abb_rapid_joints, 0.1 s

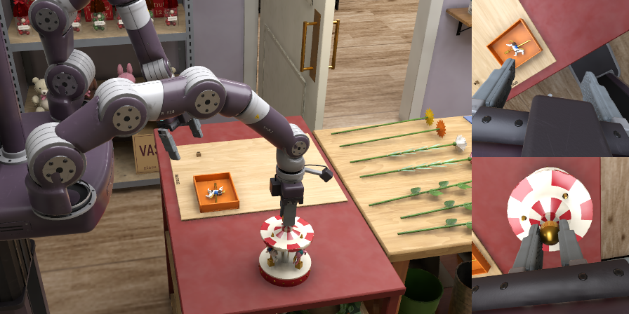R joints -13 60 17 57 0 46 -167, 570 -75 179, 1 0 -100, -2 -100 0, 25. L joints -10 -6 43 127 -85 0 52, 338 141 283, 28 -5 -96, -65 -74 -16, 94. Torso joints 939. Base. Camera 253 -1185 1093, 14 83 -54, 99 -16 1
T_ROB_R: MoveAbsJ [-12.6,59.5,17.2,57.1,0.2,45.7,-166.7], vmax, fine, tool0;
T_ROB_R: g_MoveTo 25.3;
T_ROB_L: MoveAbsJ [-10.1,-6.3,42.6,126.9,-84.8,0.3,52.3], vmax, fine, tool0;
T_ROB_L: g_MoveTo 94.0;
Set_torso [938.9];
Set_base [0.0,0.0,0.0];

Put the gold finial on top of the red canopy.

T_ROB_R: MoveAbsJ [-12.5,60.2,17.3,56.7,0.4,45.2,-167.2], vmax, fine, tool0;
T_ROB_R: g_MoveTo 0.4;
